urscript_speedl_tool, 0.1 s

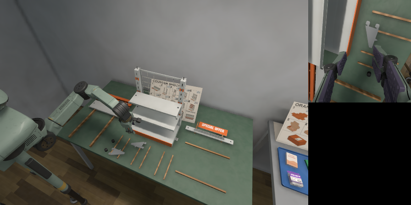R -164 836 614, 10 97 24, -16 25 -96, 50. Base. Camera 1796, -2 70 71, 100 2 0

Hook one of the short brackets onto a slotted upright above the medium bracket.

speedl(in_tool([-0.145, 0.156, 0.177, -0.35, -0.05, -0.30]), a=5)
rq_move(148)
set_base([0.000, 0.000, 0.00])
